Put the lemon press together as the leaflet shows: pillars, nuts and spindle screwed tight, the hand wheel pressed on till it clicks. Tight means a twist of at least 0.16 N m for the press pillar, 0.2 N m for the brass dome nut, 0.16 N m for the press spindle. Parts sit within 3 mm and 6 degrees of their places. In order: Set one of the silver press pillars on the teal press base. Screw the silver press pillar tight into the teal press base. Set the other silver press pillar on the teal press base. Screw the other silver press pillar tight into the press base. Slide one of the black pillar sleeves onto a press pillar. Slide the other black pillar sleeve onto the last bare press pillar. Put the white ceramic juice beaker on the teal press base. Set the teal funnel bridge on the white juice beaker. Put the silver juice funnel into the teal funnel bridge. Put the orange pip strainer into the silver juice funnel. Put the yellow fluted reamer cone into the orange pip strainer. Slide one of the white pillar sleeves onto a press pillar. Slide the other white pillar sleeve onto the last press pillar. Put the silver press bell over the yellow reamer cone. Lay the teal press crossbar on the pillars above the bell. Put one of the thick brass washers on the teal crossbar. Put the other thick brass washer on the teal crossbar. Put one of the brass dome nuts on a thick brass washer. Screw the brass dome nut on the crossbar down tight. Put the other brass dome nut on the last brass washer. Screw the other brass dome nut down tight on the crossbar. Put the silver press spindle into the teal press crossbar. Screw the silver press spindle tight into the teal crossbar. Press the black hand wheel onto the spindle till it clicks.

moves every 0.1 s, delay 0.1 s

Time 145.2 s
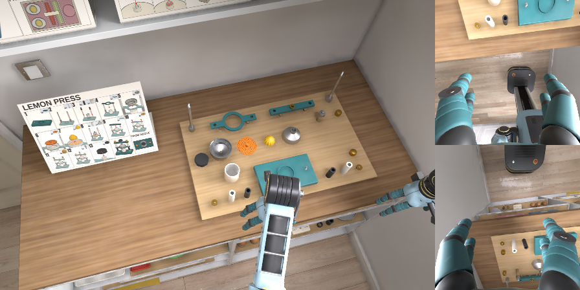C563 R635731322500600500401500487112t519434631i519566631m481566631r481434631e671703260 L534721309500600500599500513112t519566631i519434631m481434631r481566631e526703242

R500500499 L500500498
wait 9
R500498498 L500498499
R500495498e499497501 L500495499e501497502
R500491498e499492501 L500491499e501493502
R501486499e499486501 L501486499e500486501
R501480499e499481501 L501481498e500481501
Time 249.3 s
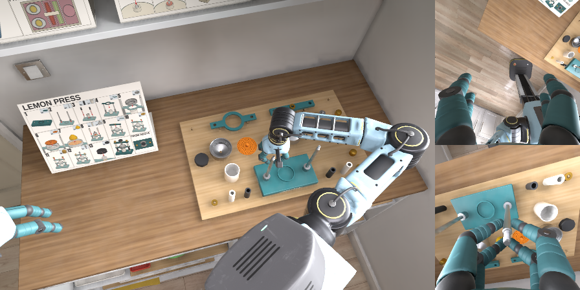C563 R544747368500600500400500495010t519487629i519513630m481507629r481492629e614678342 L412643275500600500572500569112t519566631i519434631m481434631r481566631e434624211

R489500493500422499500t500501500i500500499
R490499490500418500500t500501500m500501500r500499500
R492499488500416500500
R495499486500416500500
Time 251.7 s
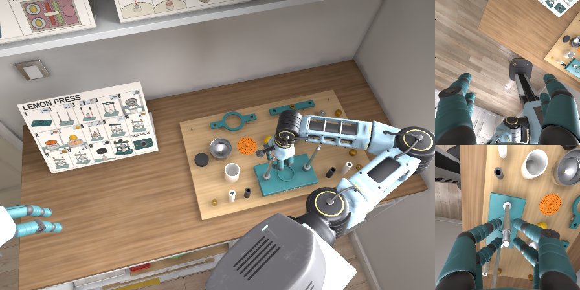C563 R548747366501600500447500585015t519484631i519515631m481516631r481485631e617676339 L412643275500600500572500569112t519566631i519434631m481434631r481566631e434624211

Rt500502500i500499500m500498500r500501499
R498499500501484500500t500508497i500487495m500487495r500514494
Rt500517491i500474486m500474486r500527486
Ri500476487m500477488r500524488
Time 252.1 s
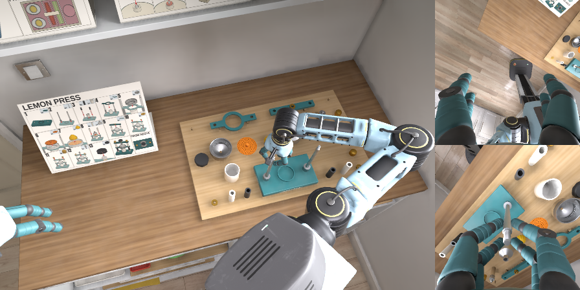C563 R546747368500600500412500547009t519488631i519512631m481511630r481490630e616677340 L412643275500600500572500569112t519566631i519434631m481434631r481566631e434624211

Rt500513494i500479489m500484492r500516492
R501498498500504500500i500480490m500485492r500515492
R504499496500525500500t500512495
R506499493500549500500
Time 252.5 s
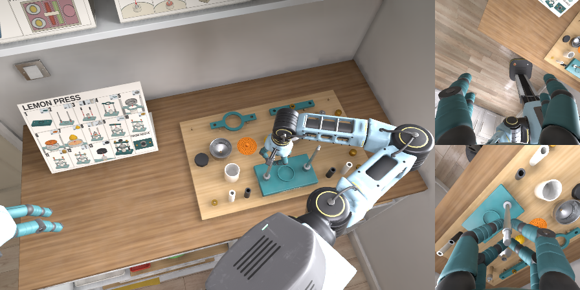C563 R546748368500600501411500546005t519489630i519511630m481507629r481496628e616677340 L412643275500600500572500569112t519566631i519434631m481434631r481566631e434624211

R507499490500569500500
R507499488500579501500t500514494i500478489m500483491r500516491
R504499486500583501500t500515493i500476487m500481489r500518489e507500491
R501499485500584501500i500477487e506502492
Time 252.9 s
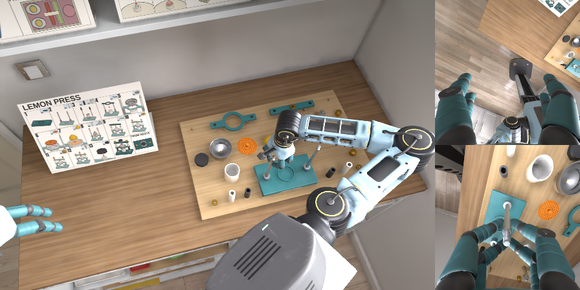C563 R548748366501600500453500588005t518489630i519511630m481507629r481496628e617676338 L412643275500600500572500569112t519566631i519434631m481434631r481566631e434624211

R498499486500584501500i500478488m500482490r500517490e502503496
R495499486500584500500t501514493m500483490e501503500
R493499488500584500500
R490499490500584500500
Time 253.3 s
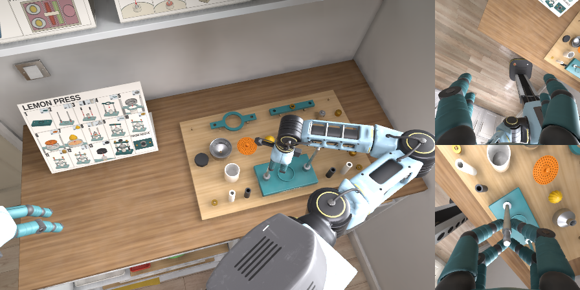C563 R548748362500600500539500592005t518489630i519510630m481507628r481496628e619676336 L412643275500600500572500569112t519566631i519434631m481434631r481566631e434624212

R488499493501585501500
R487499496501585501500
R486499499501585501500
R487499502500585501500e491506513
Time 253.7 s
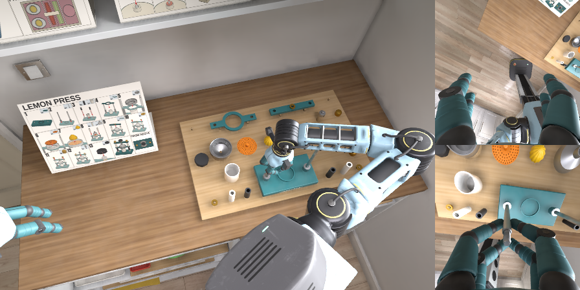C563 R545748359500600500596500528005t518489630i519510630m481507628r481496628e617677338 L412643275500600500572500569112t519566631i519434631m481434631r481566631e434624211

R487499505500585501500
R489499508500585500500
R491499510501584500500i500477488m500482490r500518490
R494499512501584500500
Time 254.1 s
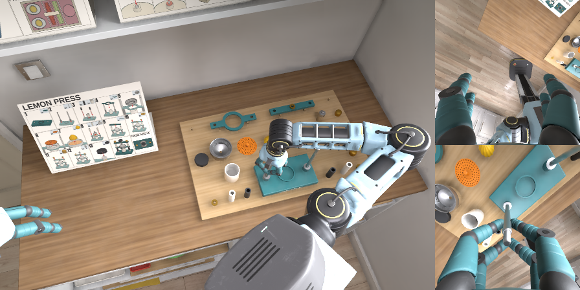C563 R541748359500600500581500442005t518489630i519511630m481507628r481496628e614678342 L412643275500600500572500569112t519566631i519434631m481434631r481566631e434625212

R497499513501584500500
R500499514501585500500
R503499514501585500500
R506499513501585500500
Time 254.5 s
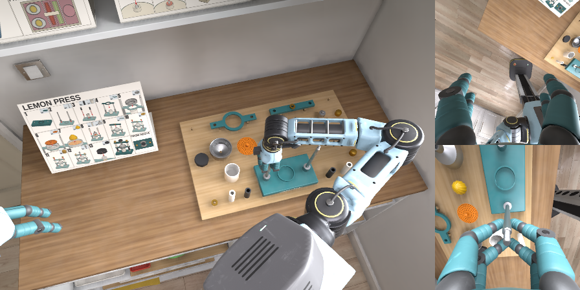C563 R539748363500600500506500400005t519489630i519511630m481507629r481496628e612678345 L411643275500600500572500569112t519566631i519434631m481434631r481566631e434625211

R509499511501584500500e502502497 Le500499501
R511499509500584500500t500514494m500483490r500517490e504502495
R513499507500584501500e506502493
R514499504500580500500t500510496i500483491m500487493r500513493
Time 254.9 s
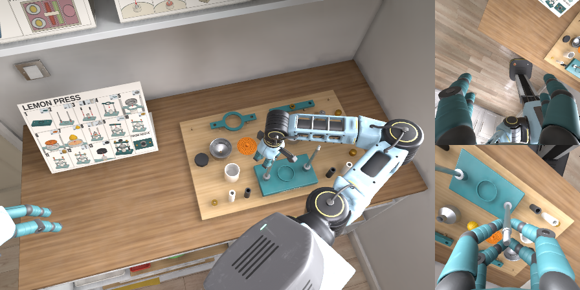C563 R540748367500600501425501433005t519489630i519511630m481507629r481496628e612678345 L412643275500600500572500569112t519566631i519434631m481434631r481566631e434624211

R511499501500559500500t500503499i500494498m500495498r500504498
R506499499500531500500t500499500i500501500m500501500r500499500
R499499498500490500500t500497500i500503500m500503500r500497500
R494499497500456500500t500495500i500504500m500505500r500495500
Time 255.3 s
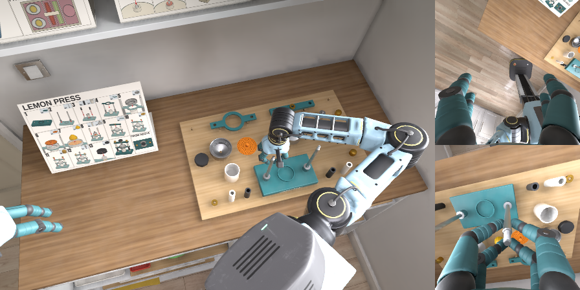C563 R544748368500600500400500496008t518488630i519512631m481508629r481495629e614678342 L412643275500600500572500569112t519566631i519434631m481434631r481566631e434624211

R490500496500433499500
R489500493500422499500t500499500
R490499491500418500500t501500500i500502500m500503501r500494501
R492499488500416500500t500499500i500502500m500504501r500493501
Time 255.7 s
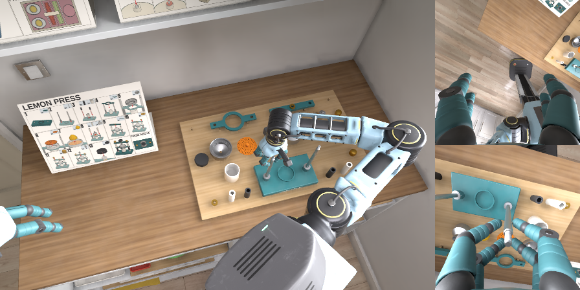C563 R541748367501600500417501445016t518484630i519516631m481512629r481491629e613678344 L412643275500600500572500569112t519566631i519434631m481434631r481566631e434624211

R495499486500416500500t500498501i500502500m500505502r500493502
R498499485500416500500t500498501e501502499
R501500486500416500500m500503501r500497501e504502497
R503499486500416500500t500499500i500501500e505501495
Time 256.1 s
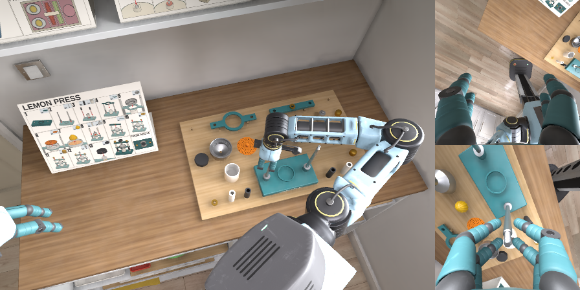C563 R539748364500600500490501400019t518482631i519518631m481517631r481484630e612678345 L412643275500600500572500569112t519566631i519434631m481434631r481566631e434624211

R506499487500415500500r500498500e506499493
R509500488500415500500e508498491
R511500491500416500500e509498488
R512500493500416500500e509498488
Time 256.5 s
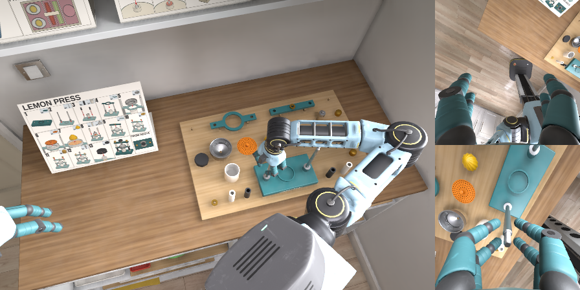C563 R541748360500600501572500430021t518481631i519519631m481518631r481482631e614678343 L412643275500600500572500569112t519566631i519434631m481434631r481566631e434624212

R513499496500416500500e509496487
R514499499500416499500e508498489
R514499502500416499500
R513500505500416499500
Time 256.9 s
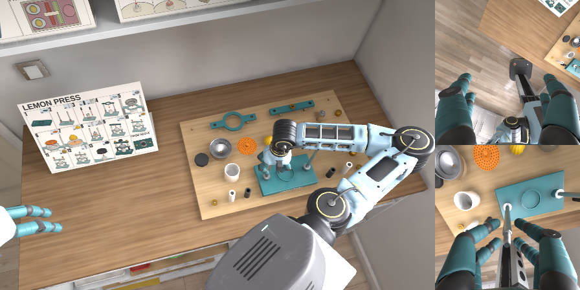C563 R544748359500600500599500512021t518481631i519519631m481518631r481481631e617677339 L412643275500600500572500569112t519566631i519434631m481434631r481566631e434624211

R511500507500416500500
R508500509500415500500
R506499511500415500500e501500499
R503499512500415500500
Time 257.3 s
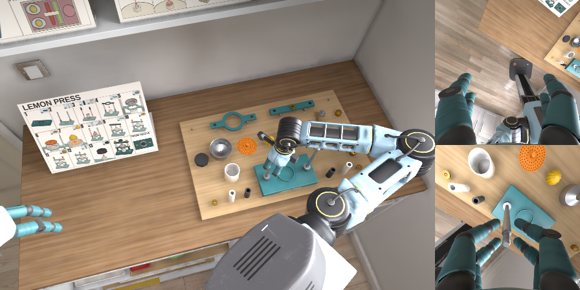C563 R548748361500600500553500585021t518481631i519519631m481518631r481481631e618676336 L412643275500600500572500569112t519566631i519434631m481434631r481566631e434624211

R500499513500416499500
R497499512500416499500t500504500i500495500m500495500r500504500
R494499511500416499500
R492499509500420500500t500504500r500504500
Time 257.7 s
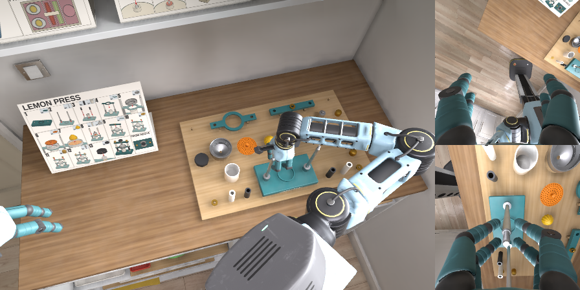C563 R548748365500600500466500594020t518482631i519518631m481517631r481482631e618676338 L412643275500600500572500569112t519566631i519434631m481434631r481566631e434624211

R494499505500440500500t500504500i500495500m500496500r500504500
Rt500504500r500504500
Rt500504499i500494498m500494498r500506498
Rt500513494i500480490m500480490r500519491
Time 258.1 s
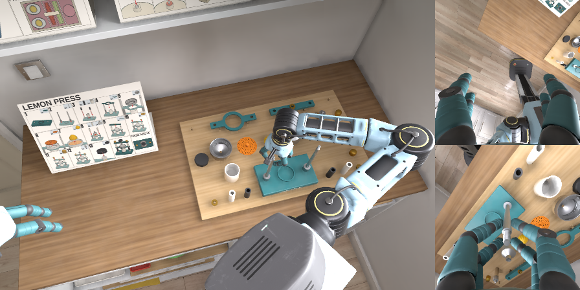C563 R546748368500600500413500550010t518487631i519513631m481512631r481487631e616676340 L412643275500600500572500569112t519566631i519434631m481434631r481566631e434624211

R500500499t500521489i500468480m500469481r500530482
Rt500518490i500470482m500476485r500523486
R501499498500504500500t500517492i500473485m500480488r500520489
R503499496500525500500t500515493i500475486m500482489r500518490e502503498
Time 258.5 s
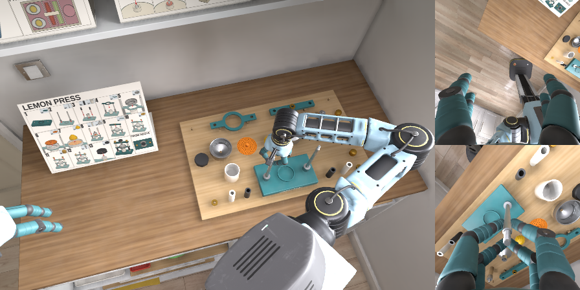C563 R546748368501600500411500546005t518489630i519511630m481504628r481494628e616676341 L412643275500600500572500569112t519566631i519434631m481434631r481566631e434624211

R506499493500549500500t500510496i500482492m500489495r500511495e506503493
R507499490500568500500t500508497i500485494m500492497r500508497
R507499488500578501500t500510496i500483492m500490495r500510495
R504500486500582501500t501511495i500482491m500488493r500512494
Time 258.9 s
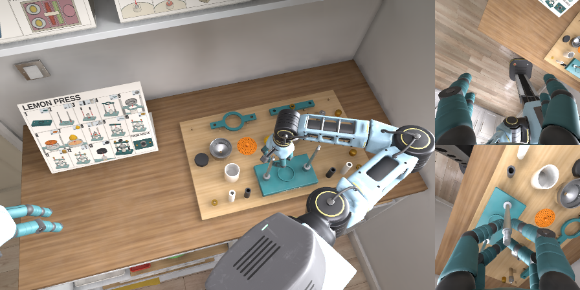C563 R547748367501600500435500576006t518489630i519511631m481505629r481493629e617676339 L412643275500600500572500569112t519566631i519434631m481434631r481566631e434624211

R501499485500584500500i500481491m500487493
R498499486500585500500t501512495i500480490r500513493e501501498
R495499487500585500500i500481490e502503499
R492500488501585500500t500511495i500482491r500512494e500504502
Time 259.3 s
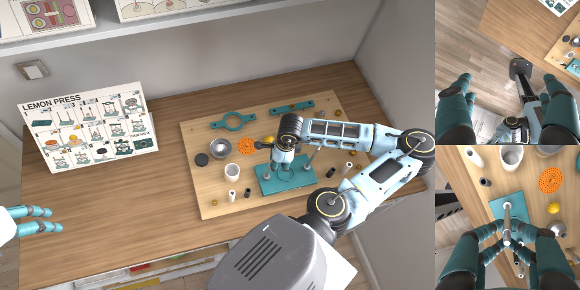C563 R549748363500600500517500599006t518489630i519511630m481505628r481493629e618676337 L412643275500600500572500569112t519566631i519434631m481434631r481566631e434624211

R490500490501584500500e498503505
R488500493501584500500i500483492m500489494r500511494e495503509
R487499496500585501500e493504510
R486499499500585501500e492504512
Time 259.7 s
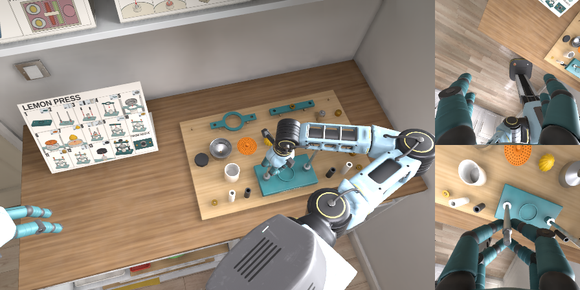C563 R546748359500600500588500548006t518489630i519511630m481505628r481494628e618677338 L412643275500600500572500569112t519566631i519434631m481434631r481566631e434624212

R487500502501585501500e491504513
R488500505501584500500i500482491m500488494r500512494e490503513
R489500508501584500500e490503513
R491499510500585500500e491502512
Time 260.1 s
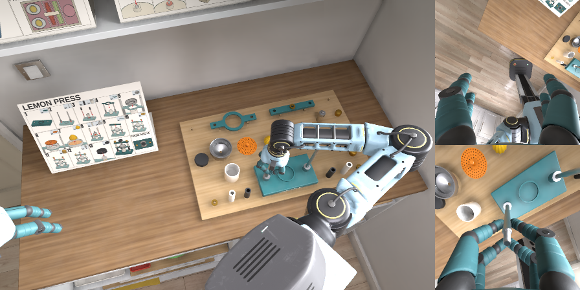C563 R542748359500600500592500462006t518489630i519511631m481505628r481494628e615678341 L412643275500600500572500569112t519566631i519434631m481434631r481566631e434624212

R494499512501585501500e492502510
R497499513501585501500e494502507
R500499514501585501500e496501505
R503500514500584500500e497501503
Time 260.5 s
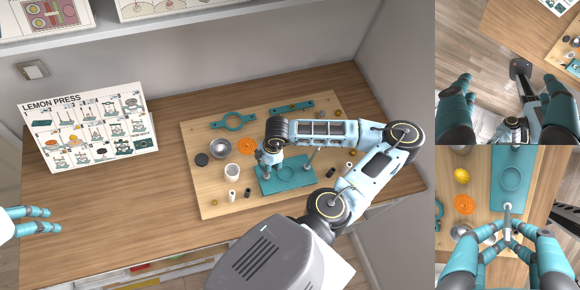C563 R539748362500600501527501404006t518489630i519511631m481505628r481494628e612678344 L412643275500600500572500569112t519566631i519434631m481434631r481566631e434624211

R506500513500584500500e499500501
R509500511500584500500e501500499
R511499509501585500500e504499496
R513499507501585500500i499481491e506499494
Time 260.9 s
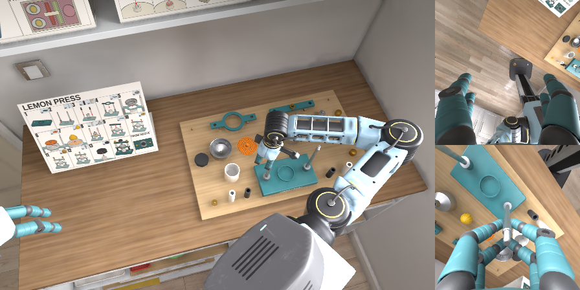C563 R540748366500600500442500418006t518489630i519511631m481505628r481494628e612679345 L412643275500600500572500569112t519566631i519434631m481434631r481566631e434624211

R513499504501580500500t501508497i499486494m500491496r500509496e506499493
R511500501500559500500t500503499i500495498m500497499r500503499e505500495
R506500500500530500500t500499500i500501500m500501500r500499500e502500498
R499500498500490500500t500497500i500503500m500503500r500497500e498501502
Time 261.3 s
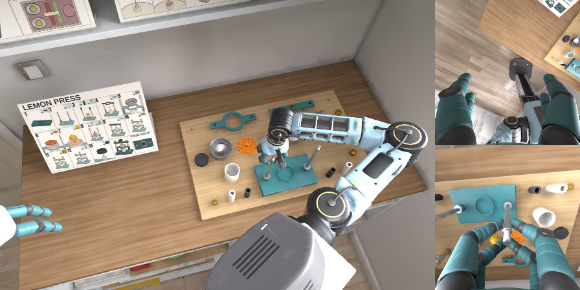C563 R543748368500600501401501488006t518489630i519511631m481505629r481493629e614678343 L412643275500600500572500569112t519566631i519434631m481434631r481566631e434624211

R493499497500456500500t500495500i500504500m500505500r500495500
R490499496500433500500t501493500i500505500m500509501r500493501
R489499493500421500500t501496501m500509502r500493502
R491500491500418500500m500508502r500494502
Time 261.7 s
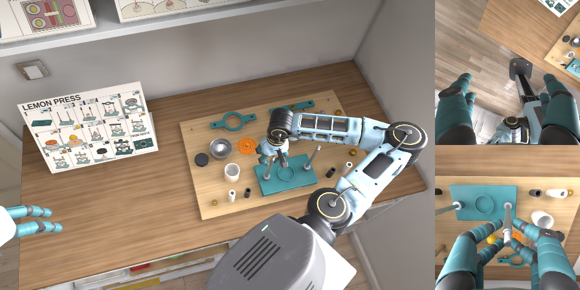C563 R542748368500600500407500464016t518484630i519516631m481510629r481488629e613678344 L412643275500600500572500569112t519566631i519434631m481434631r481566631e434624211

R492499488500416500500r500496501
R495499486500416500500r500497501
R497499485500416500500
R501500486500416500500m500501500e503501498
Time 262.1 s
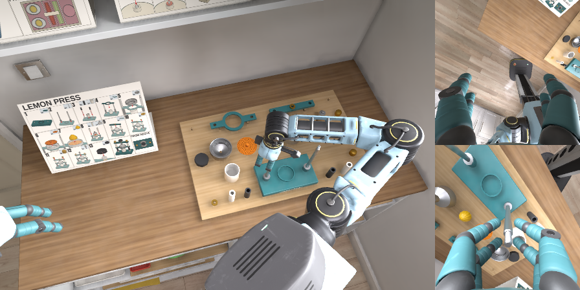C563 R539748365500600500469500405020t519482631i519518631m481517631r481483631e612678345 L412643275500600500572500569112t519566631i519434631m481434631r481566631e434624211

R503500486500416500500e505501496
R506499487500416500500e507500493
R509499488500416500500e508500491
R511499491500416500500
